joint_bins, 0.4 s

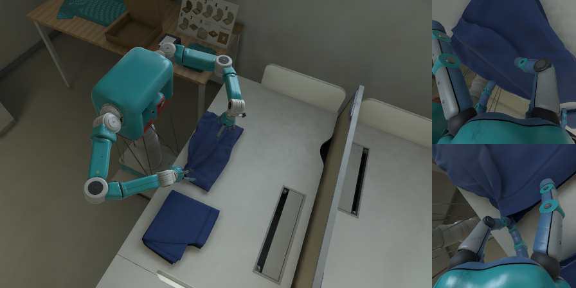R joints 47 77 -55 117 -73 49 -44, 406 -223 46, 6 64 -76, -14 -75 -64, 0, tips 0 5 118, 75 0 122, 0 11 125, -83 0 119. L joints 89 34 -72 74 -79 98 58, 491 109 107, -24 2 -97, 97 -3 -24, 50, tips 0 32 123, 96 0 108, 0 -32 123, -93 0 111. Torso joints 335. Base. Camera 776 -820 1392, -18 52 -84, 91 42 7

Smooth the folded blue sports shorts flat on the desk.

128 128 128 128 128 128 128 0 128 128 128 128 128 128 128 128 128 128 128 128 130 96 124 77 137 142 109 101 128 128 128 128 128 128 128 128 128 128 128 128 128 128 128 128
